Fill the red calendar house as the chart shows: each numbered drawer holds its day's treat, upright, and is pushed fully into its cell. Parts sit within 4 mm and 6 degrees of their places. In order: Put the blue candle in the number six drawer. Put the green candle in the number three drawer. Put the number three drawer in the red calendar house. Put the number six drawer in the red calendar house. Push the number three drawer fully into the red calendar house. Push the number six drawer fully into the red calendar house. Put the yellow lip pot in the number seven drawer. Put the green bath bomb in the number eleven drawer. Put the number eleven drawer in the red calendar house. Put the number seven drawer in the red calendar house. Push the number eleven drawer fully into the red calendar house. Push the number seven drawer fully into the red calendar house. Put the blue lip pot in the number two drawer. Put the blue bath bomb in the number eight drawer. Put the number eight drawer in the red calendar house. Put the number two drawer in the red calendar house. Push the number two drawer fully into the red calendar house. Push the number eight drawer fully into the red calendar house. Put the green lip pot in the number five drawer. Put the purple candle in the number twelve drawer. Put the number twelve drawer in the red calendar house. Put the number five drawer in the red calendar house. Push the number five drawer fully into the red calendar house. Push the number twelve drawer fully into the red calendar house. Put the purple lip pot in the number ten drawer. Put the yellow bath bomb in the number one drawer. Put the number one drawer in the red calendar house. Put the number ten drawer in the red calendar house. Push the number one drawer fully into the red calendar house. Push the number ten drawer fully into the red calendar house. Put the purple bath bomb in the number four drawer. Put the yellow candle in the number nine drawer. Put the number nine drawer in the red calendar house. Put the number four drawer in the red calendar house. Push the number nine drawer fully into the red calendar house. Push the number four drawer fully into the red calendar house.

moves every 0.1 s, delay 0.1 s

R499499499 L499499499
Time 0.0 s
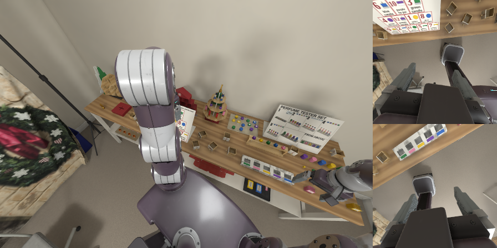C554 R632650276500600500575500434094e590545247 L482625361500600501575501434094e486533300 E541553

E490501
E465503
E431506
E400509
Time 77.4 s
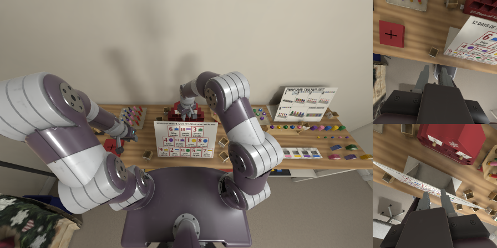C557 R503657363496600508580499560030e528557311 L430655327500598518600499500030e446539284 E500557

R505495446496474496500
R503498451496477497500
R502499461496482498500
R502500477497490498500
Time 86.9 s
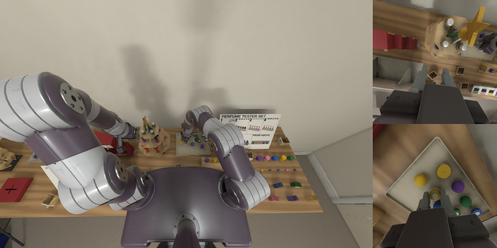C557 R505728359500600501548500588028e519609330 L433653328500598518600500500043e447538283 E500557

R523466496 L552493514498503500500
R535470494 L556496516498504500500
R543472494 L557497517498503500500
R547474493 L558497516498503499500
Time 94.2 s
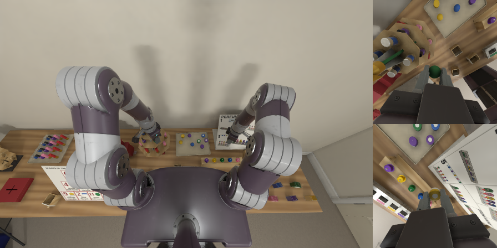C557 R575692342500600500548500588028e567570317 L457663329504600498567496426030e455544298 E500557

L448487486498521501500
R500499499 L446490496498526501500
L447494507498530501500
L450496516498532501500
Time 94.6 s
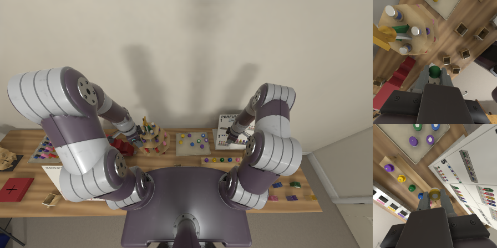C557 R575692342500600500548500588028e567570318 L436658323504600495543494410030e445541293 E500557

L453498522498533501500
L456499523499532501500
L459499522499529501500
L465499518499524501500
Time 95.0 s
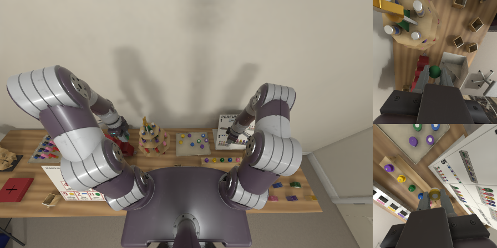C557 R575692342500600500548500588028e567570317 L416657331501600491499491400030e437545299 E500557

L479499510500515501500
hold
hold
hold
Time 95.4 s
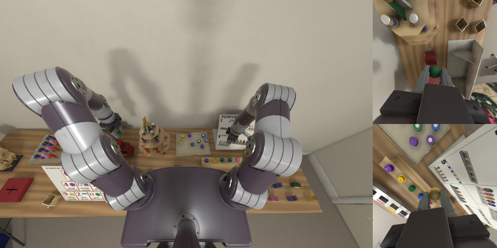C557 R575692342500600500548500588028e567569317 L407658336498600490476490403030e433548302 E500557

hold
hold
L501500500
hold
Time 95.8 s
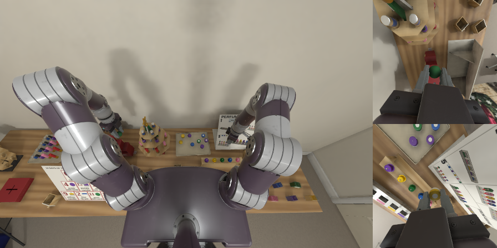C557 R575692342500600500548500588028e567570317 L407657336498600490476490403030e432548302 E500557

hold
hold
B499501500
B495505500
B489510500
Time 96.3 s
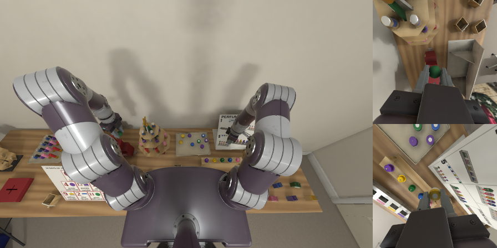C557 R575692342500600500548500588028e567570317 L407658336498600490476490403030e432548302 E500557

B483516500
B478521500
B472526501
B467530501
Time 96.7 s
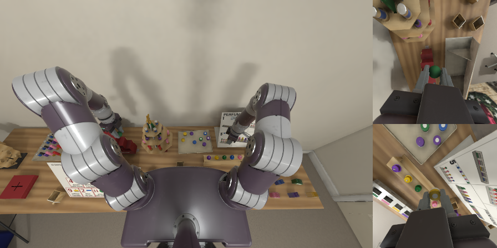C558 R575692341499600500548500588028e566569316 L407657336498600490476490403030e432548301 E500557

B462534500
B458538500
B454542501
B452545501
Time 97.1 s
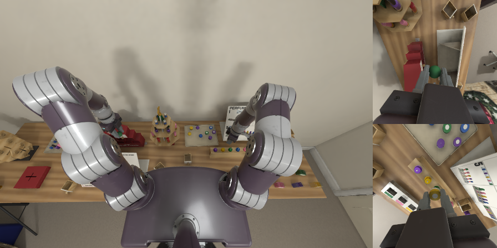C558 R575692341500600500548500588028e566569316 L407657336498600490476490403030e432548301 E500557

B449548501
B448548501
B445550501
B445550500
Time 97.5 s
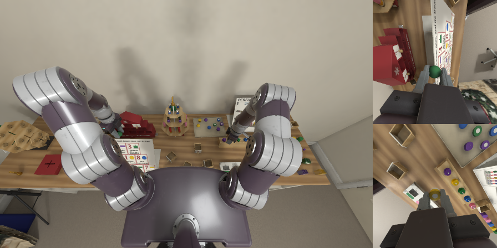C557 R575692342500600500548500588028e567569317 L407658336498600490476490403030e432548302 E500557

B445551500
B447550501
B447549501
B449546501
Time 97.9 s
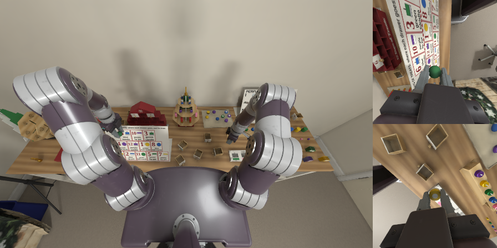C557 R575692342500600500548500588028e564570315 L407657336498600491476490403030e430548300 E500557

B452544501
B456541501
B460537500
B464533500
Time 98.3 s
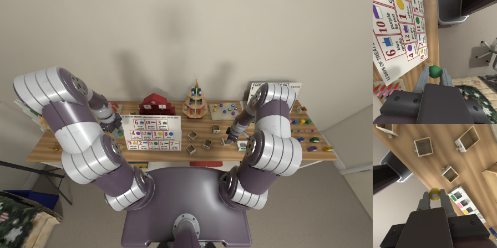C557 R575692342500600500548500588028e568570318 L407658337498600491476490403030e433548303 E500557

B469529500
B474524500
B478520500
B484514501
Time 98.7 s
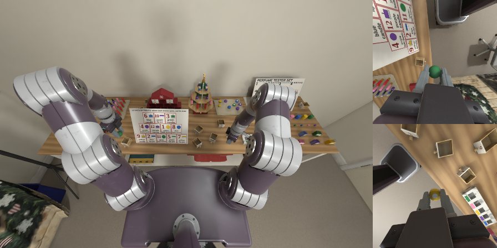C557 R576692342500600500548500588028e568570318 L407658337498600491476490403030e433548303 E500557

B491509501
hold
hold
hold
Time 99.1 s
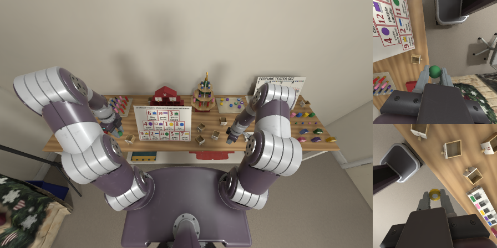C557 R576692343500600501548500588028e568570318 L407657337498600491476491403030e433548304 E500557

hold
hold
hold
hold
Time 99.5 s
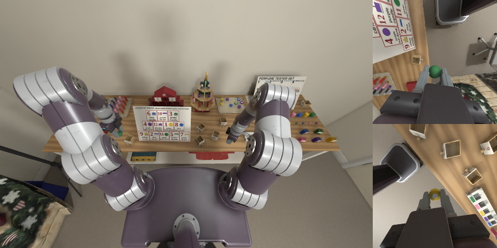C557 R575692342500600500548500588028e567569317 L407658336498600490476490403030e432548302 E500557

hold
L500501501
L495512506
L490526512
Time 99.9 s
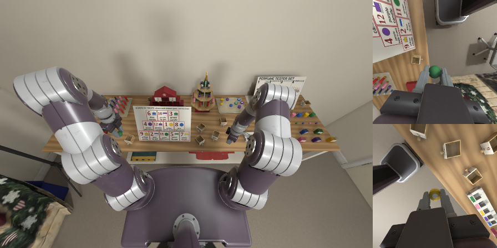C557 R575692342500600500548500588028e567570317 L407658337498600490476490403030e432549303 E500557

L485538518
L482543522
L482546523
L482546523
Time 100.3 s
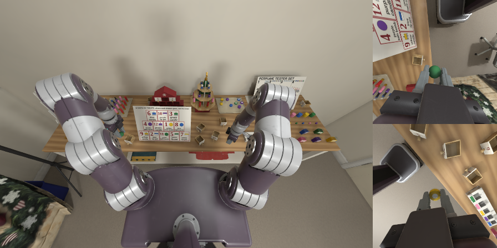C557 R575692342500600500548500588028e567570317 L401672344499599489476489403030e425560313 E500557

L482546523
L482546523
L482546523
L482547523501501501500
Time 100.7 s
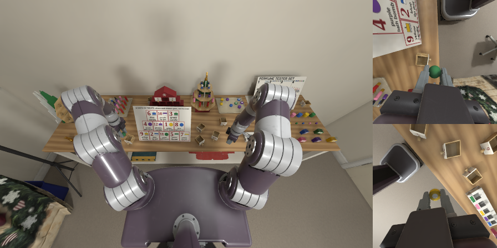C557 R575692342500600500548500588028e567569317 L394691353499599489476489403030e418579323 E500557

L482546523
L484547521
L489543514
L494537508
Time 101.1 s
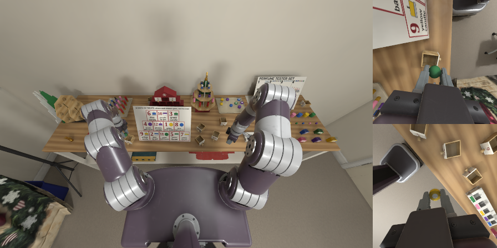C557 R575692342500600500548500588028e567569317 L387711363499599489475489404030e414603329 E500557

L497521503
hold
L500499499500500501500
hold
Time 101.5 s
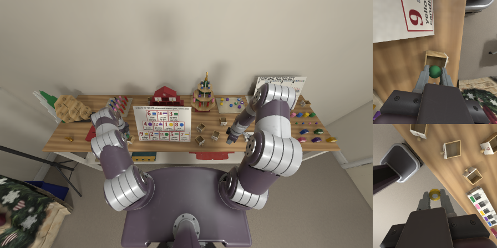C557 R575692342500600500548500588028e567569317 L385722365498599490475490404030e413615330 E500557

hold
L504502498
L506505495501499500500
L507507494
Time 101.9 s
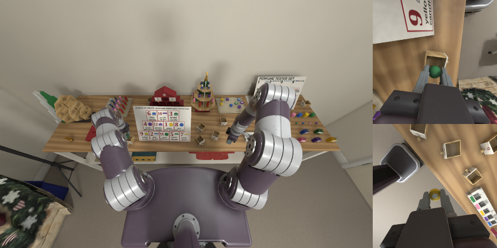C557 R575692342500600500548500588028e567569317 L385722365497599489475489404030e414615330 E500557

L506507494
L504509496
L502509498
L500506499
